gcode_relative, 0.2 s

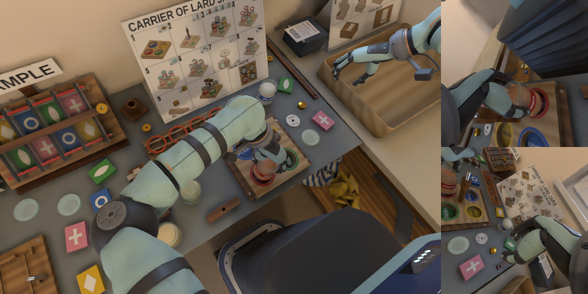R 423 -303 210, -2 -1 -100, 82 57 -2, 36, tips 13 15 104, 18 64 105, 3 64 106. L 351 -28 95, 0 0 -100, 75 66 0, 50, tips 13 -9 105, 18 -71 105, 3 -72 105. Base. Camera 255 210 656, 33 -25 -91, -51 -86 6

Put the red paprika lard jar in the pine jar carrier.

T1 G91 G1 X0.0 Y0.4 Z0.2 A0.0 B0.0 C0.0 S35.9
T2 G91 G1 X-0.4 Y-0.2 Z-1.2 A0.0 B0.0 C0.0 S35.5
T2 M100 (thumb) -0.9 13.3 6.0
T2 M100 (index) 0.3 -8.9 3.0
T2 M100 (middle) -0.1 -5.2 2.0
